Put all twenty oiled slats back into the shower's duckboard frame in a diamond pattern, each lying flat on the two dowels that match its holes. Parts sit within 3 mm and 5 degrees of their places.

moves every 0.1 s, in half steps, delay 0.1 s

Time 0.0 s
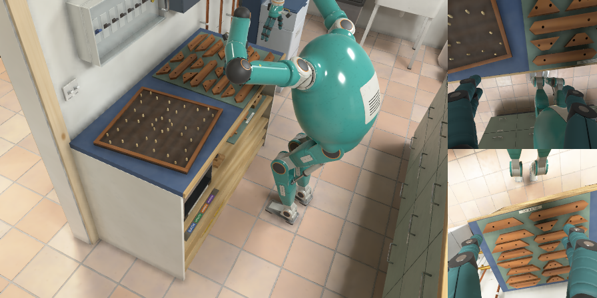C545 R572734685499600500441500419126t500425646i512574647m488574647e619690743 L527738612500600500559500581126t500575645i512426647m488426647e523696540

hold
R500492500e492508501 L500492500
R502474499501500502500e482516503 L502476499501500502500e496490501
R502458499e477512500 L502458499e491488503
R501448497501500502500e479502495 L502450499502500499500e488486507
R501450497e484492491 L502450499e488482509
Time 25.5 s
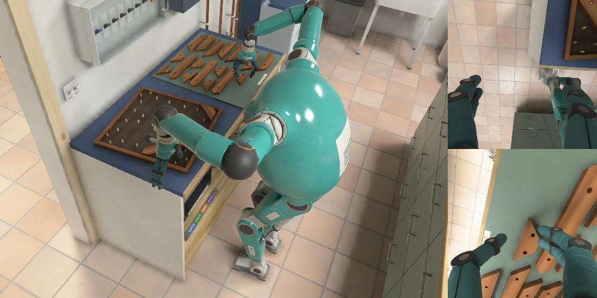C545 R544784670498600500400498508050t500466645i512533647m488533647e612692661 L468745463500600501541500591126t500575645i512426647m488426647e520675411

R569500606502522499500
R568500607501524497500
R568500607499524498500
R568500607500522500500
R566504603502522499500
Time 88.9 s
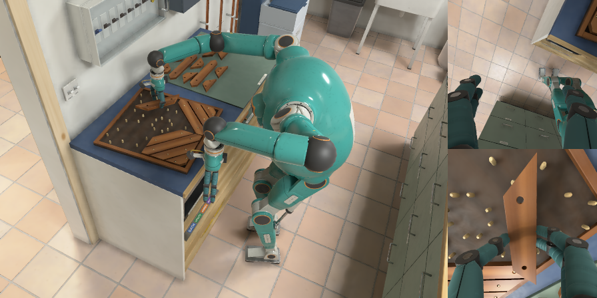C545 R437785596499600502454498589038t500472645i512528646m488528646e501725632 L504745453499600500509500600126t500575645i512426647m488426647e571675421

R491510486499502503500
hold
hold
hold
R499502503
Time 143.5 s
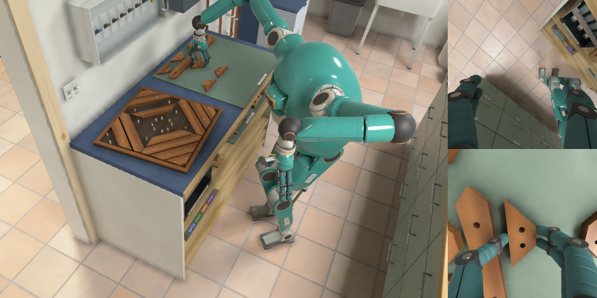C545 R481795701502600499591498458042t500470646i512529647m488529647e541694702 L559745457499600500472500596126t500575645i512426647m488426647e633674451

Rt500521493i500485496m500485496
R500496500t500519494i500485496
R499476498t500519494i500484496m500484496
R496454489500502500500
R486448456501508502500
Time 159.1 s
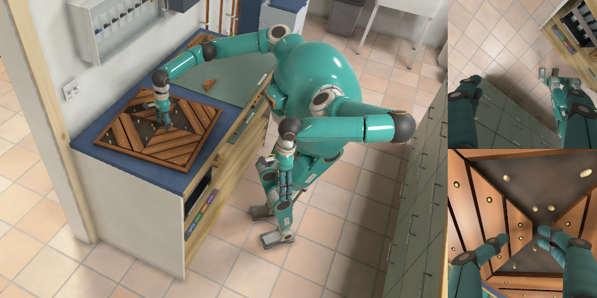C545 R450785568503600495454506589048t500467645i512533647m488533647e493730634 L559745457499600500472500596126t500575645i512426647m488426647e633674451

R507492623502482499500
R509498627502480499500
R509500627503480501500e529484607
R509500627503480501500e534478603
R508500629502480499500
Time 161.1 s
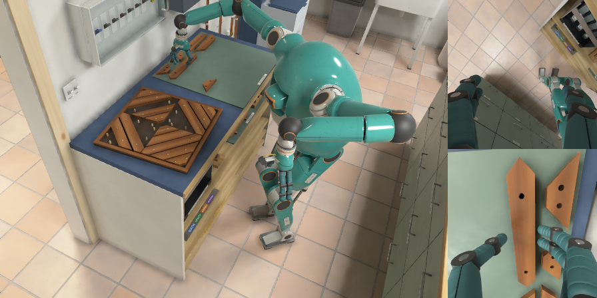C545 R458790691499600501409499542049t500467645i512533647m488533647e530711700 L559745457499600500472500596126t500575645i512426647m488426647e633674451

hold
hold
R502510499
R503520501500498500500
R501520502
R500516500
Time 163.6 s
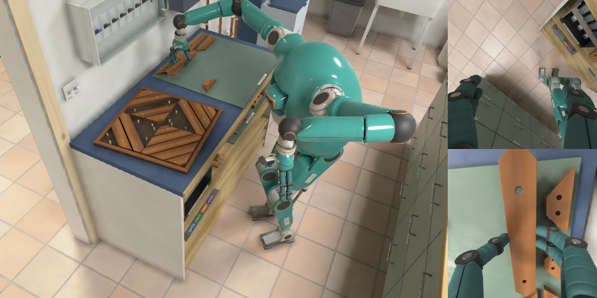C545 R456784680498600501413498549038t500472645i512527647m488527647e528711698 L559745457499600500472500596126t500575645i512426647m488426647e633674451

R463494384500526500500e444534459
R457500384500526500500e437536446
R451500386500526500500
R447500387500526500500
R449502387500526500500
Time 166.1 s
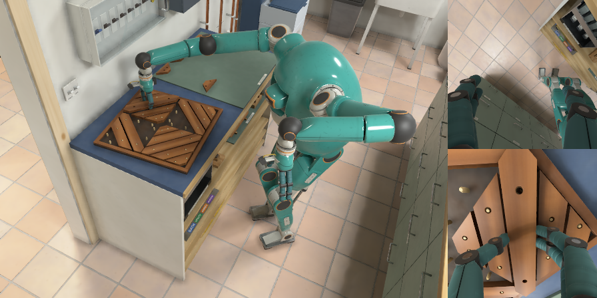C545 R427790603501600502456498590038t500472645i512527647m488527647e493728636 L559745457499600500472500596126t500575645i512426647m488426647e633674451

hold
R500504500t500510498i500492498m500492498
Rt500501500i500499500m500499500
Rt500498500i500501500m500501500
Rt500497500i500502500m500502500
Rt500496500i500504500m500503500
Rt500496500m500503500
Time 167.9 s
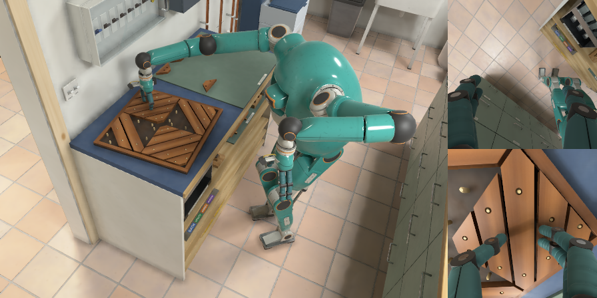C545 R427790603501600502456498590051t500465645i512534647m488533647e493728637 L559745457499600500472500596126t500575645i512426647m488426647e633674451

R500466534500506504500t500501500
R502474574497516510500
R506488607497526514500
R508496619496530518500
R510500620496532518500
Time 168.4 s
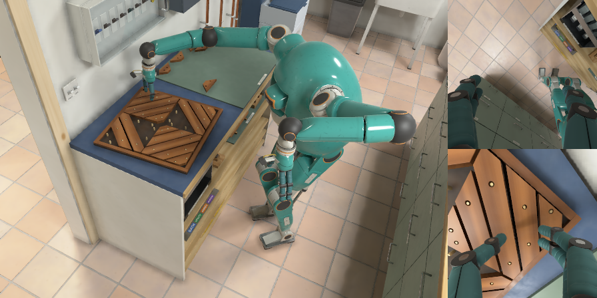C545 R427784621493600501469497595051t500466646i512533647m488533647e498726661 L559745457499600500472500596126t500575645i512426647m488426647e633674451

R512500619497532520500
R510500620499532520500e557482596
R509500622501532519500
R507500621503532520500
R503500623503532520500
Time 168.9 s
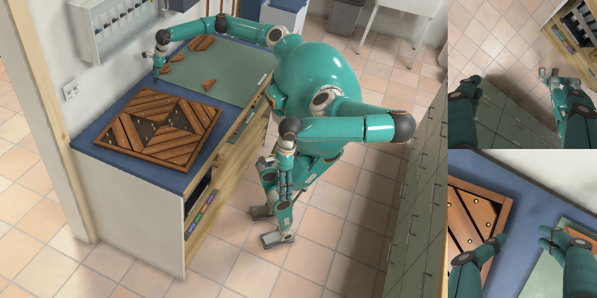C545 R429784654475597505499495600050t500466645i512533647m488533647e513722685 L559745457499600500472500596126t500575645i512426647m488426647e633674451

R500504620503532520500
R498508616505530519500
R498512597506524515500
R496520570506518511500
R496520540504510505500
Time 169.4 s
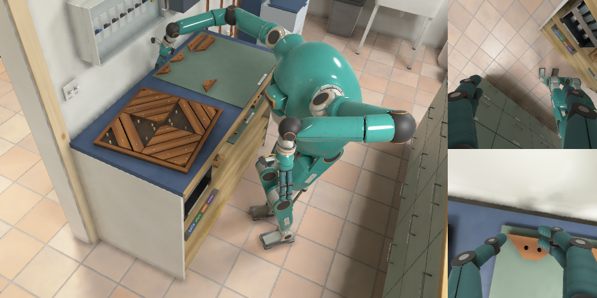C545 R429786683462591517526493596050t500466645i512533647m488533647e522720694 L559745457499600500472500596126t500575645i512426647m488426647e633674451

R497512516501504502500
hold
hold
hold
R501512497
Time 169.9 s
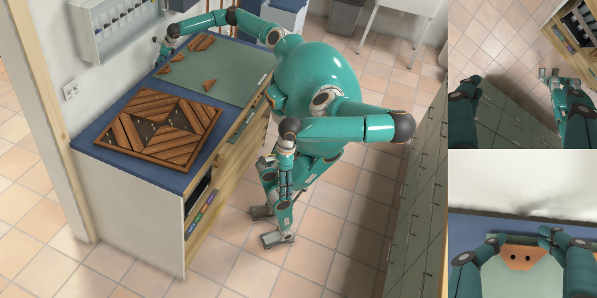C545 R428788687461590519530493595050t500466645i512533647m488533647e522721694 L559745457499600500472500596126t500575645i512426647m488426647e633674451

R501524497503498501500
R502526499e497506497
R502520499e499502498
R507508495
R520506490
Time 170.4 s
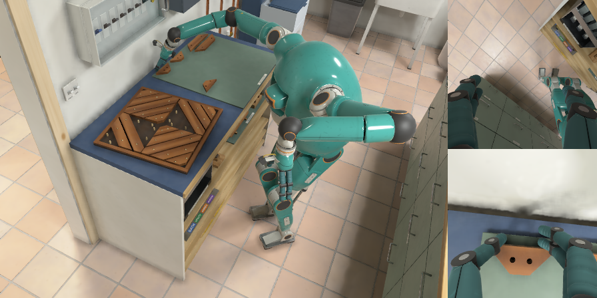C545 R429793686461590520529492595050t500466645i512533647m488533647e522722694 L559745457499600500472500596126t500575645i512426647m488426647e633674451

R531498486499500496500
R541500483497502491500
R545500479493502488500
R551500477492500484500
R551500477492498484500
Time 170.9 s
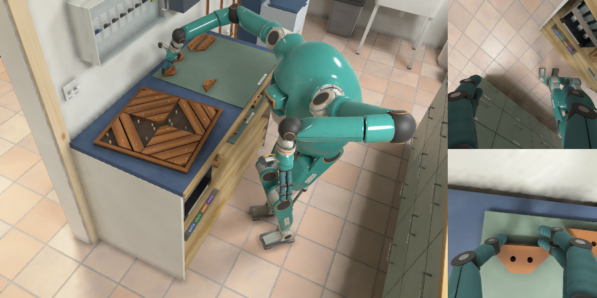C545 R440793681468593516529493595050t500466645i512533647m488533647e526718697 L559745457499600500472500596126t500575645i512426647m488426647e633674451

R551500477494498483500
R549500477494500483500
R547500478493500486500
R540500481493500488500
R531500486496500489500
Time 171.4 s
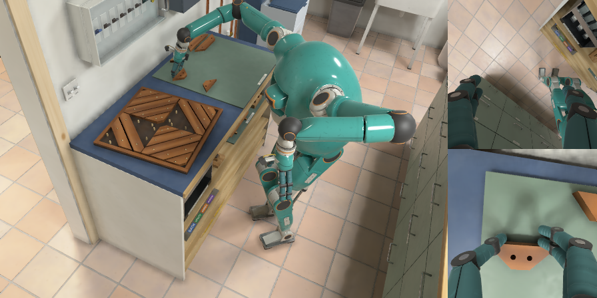C545 R453793675481598510527495596050t500466645i512533647m488533647e529714699 L559745457499600500472500596126t500575645i512426647m488426647e633674451

R516502492
hold
hold
R500500500
R500496500
R499476503
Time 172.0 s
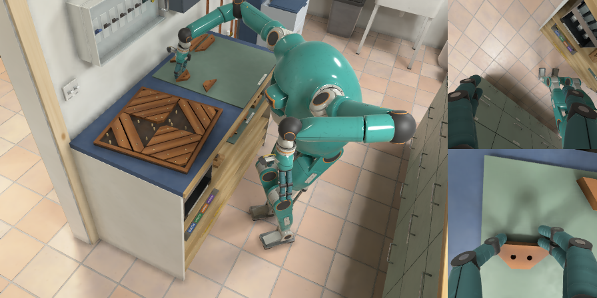C545 R455793674483598510527495596050t500466645i512533647m488533647e530713699 L559745457499600500472500596126t500575645i512426647m488426647e633674451

R497454514
R487452550503500507500
R477464587506502515500
R472482613507502519500
R469494623508502521500
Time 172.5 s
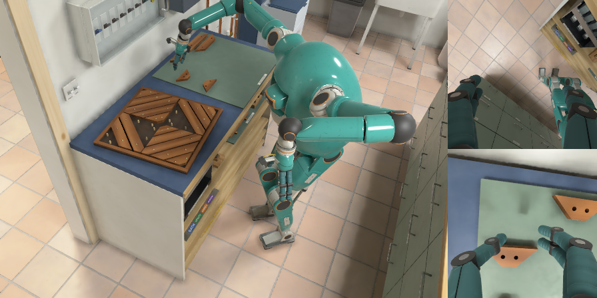C545 R452784687477596512528495596050t500466645i512533647m488533647e535705702 L559745457499600500472500596126t500575645i512426647m488426647e633674451

R469504623510502520500
R470508614510502520500
R477516587508502516500
R486522559506502511500e496512500
R494516530
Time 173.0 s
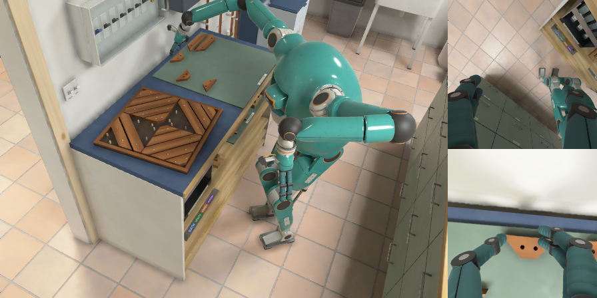C545 R444786716462590520531493595050t500466645i512533647m488533647e536706703 L559745457499600500472500596126t500575645i512426647m488426647e633674451

R497504510
R501498502501500502500
hold
hold
R497512499
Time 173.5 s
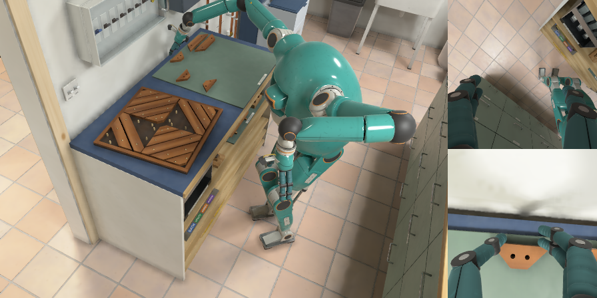C545 R444787718460589520531492595050t500466645i512533647m488533647e536706702 L559745457499600500472500596126t500575645i512426647m488426647e633674451

R497520497
R499522498
R500520500
R500518500
R502514499
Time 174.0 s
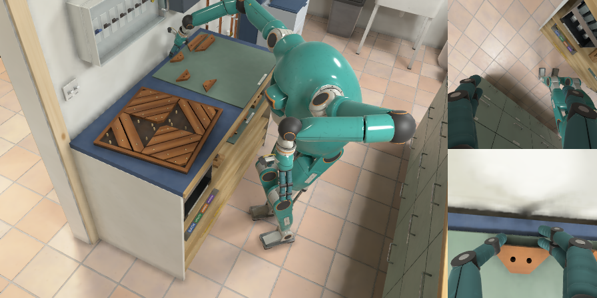C545 R443792718460590520531492595050t500466645i512533647m488533647e535709702 L559745457499600500472500596126t500575645i512426647m488426647e633674451

R509508495
R519504489499498498500
R530500484498498494500
R540500481497498491500
R545500479495498487500
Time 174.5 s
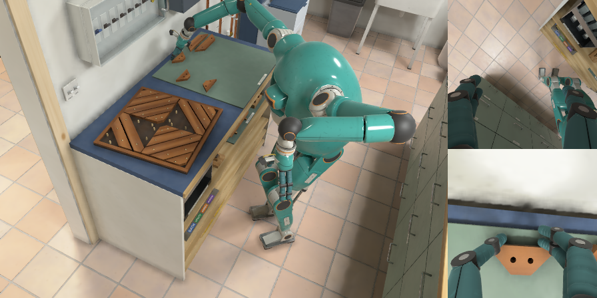C545 R448793715462591519530492595050t500466645i512533647m488533647e537705703 L559745457499600500472500596126t500575645i512426647m488426647e633674451

R549500477493498486500
R551500477492500484500
R551500477492500484500
R549500477492498484500
R547500478492498484500
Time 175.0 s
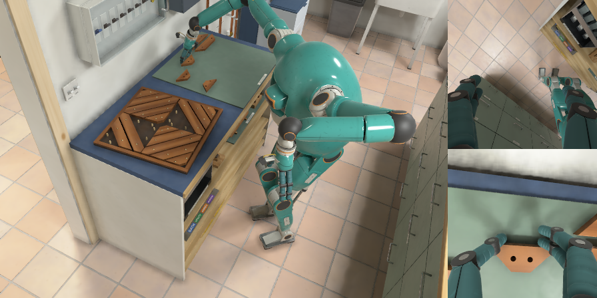C545 R462794709475596513528495596050t500466645i512533647m488533647e541697703 L559745457499600500472500596126t500575645i512426647m488426647e633674451

R540500481495500487500
R529500487497500491500
R514500493498500494500
R506500498
hold
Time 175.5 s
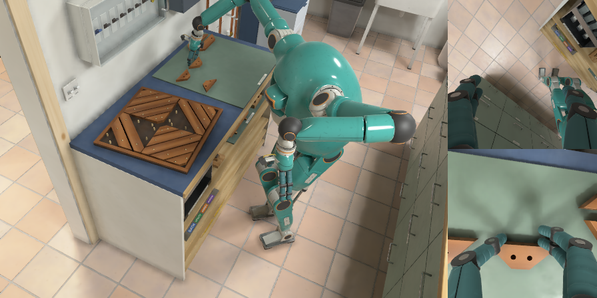C545 R470794705483598510527495596050t500466645i512533647m488533647e542694702 L559745457499600500472500596126t500575645i512426647m488426647e633674451

R500500500
R500496500
R498480501
R498460507
R499450532502500506500
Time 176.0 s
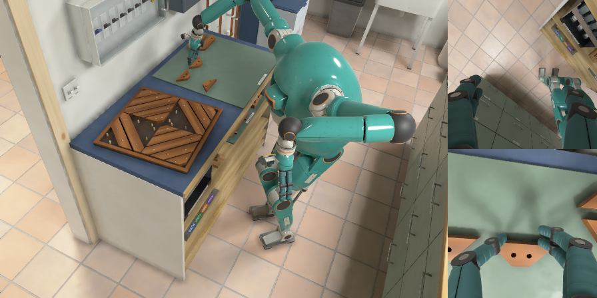C545 R470789706483598509527495596050t500466645i512533647m488533647e542691702 L559745457499600500472500596126t500575645i512426647m488426647e633674451

R502454563504500511500
R504470590506500517500
R503486606508500521500
R502496608510500522500
R503502599510500520500
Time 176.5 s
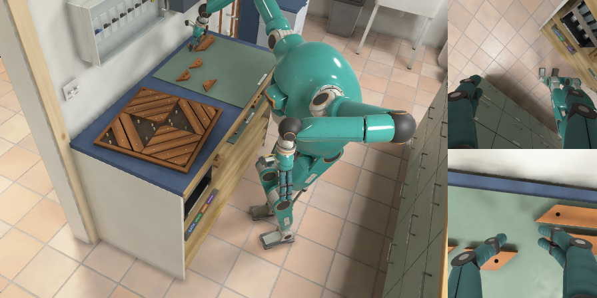C545 R470782729468594515528494596050t500466645i512533647m488533647e546683700 L559745457499600500472500596126t500575645i512426647m488426647e633674451

R503506578507500514500
R501508555505500509500
R500506530504500505500
R500502511
hold
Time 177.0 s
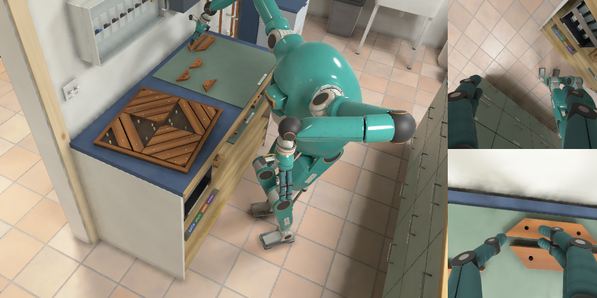C545 R470784742461590519529492595050t500466645i512533647m488533647e546686702 L559745457499600500472500596126t500575645i512426647m488426647e633674451

hold
B498498500
B492491499
B485483498
B479476498
B477473498
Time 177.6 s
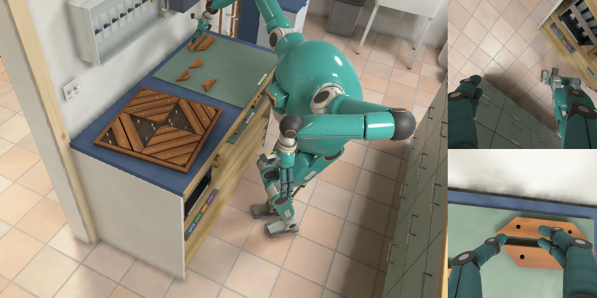C545 R475783750461590520529492595050t500466645i512533647m488533647e550686709 L562745464499600500473499596126t500575645i512426647m488426647e636675458

B478475498
B484482498
B492491499
hold
hold
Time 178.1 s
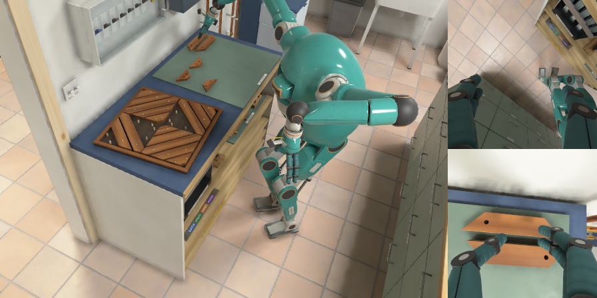C545 R480784761461590519530492595050t500466645i512533647m488533647e555686720 L567745475499600500473500596126t500575645i512426647m488426647e640674468

hold
hold
hold
hold
hold
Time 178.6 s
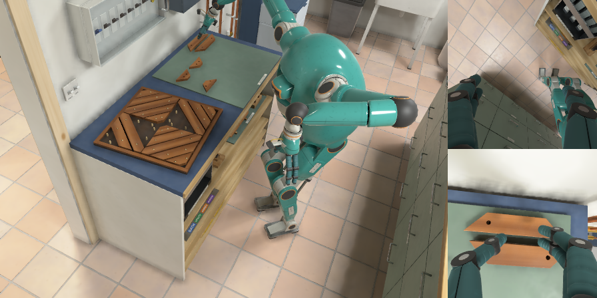C545 R480784760461590519530492595050t500466645i512533647m488533647e555686719 L566745474499600500473500596126t500575645i512426647m488426647e640674468

R502512499
R502522499
R502528499500498500500
R500524500
R500522500
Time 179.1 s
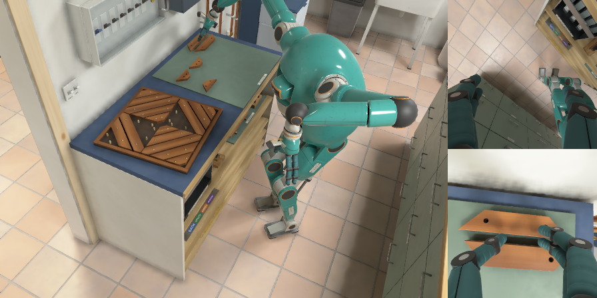C545 R480789760461590519529492595050t500466645i512533647m488533647e554689720 L566745474499600500473500596126t500575645i512426647m488426647e640674468

R500520500
R500518500
R502516499
R511510496
R524510489499502498500
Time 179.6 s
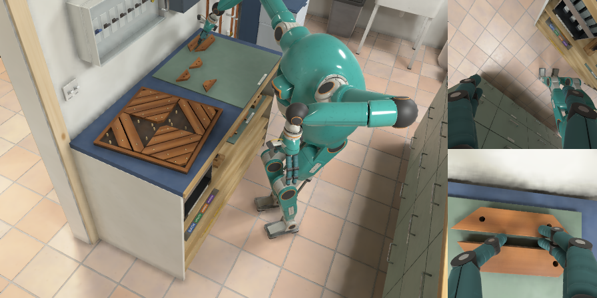C545 R481793759461590519529492595050t500466645i512533647m488533647e554691720 L567745474499600500473500596126t500575645i512426647m488426647e640674468

R535504485498502494500
R547500478496500489500
R555498475493500486500
R555500475492500484500
R554500473491500482500
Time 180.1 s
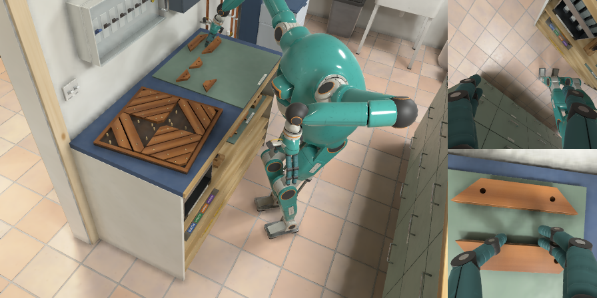C545 R494793754470594515529494596050t500466645i512533647m488533647e556684719 L566745474499600500473500596126t500575645i512426647m488426647e640674468

R556500473491498482500
R557500475492498484500
R555500475494500483500
R545500479494500485500
R534500483494500489500
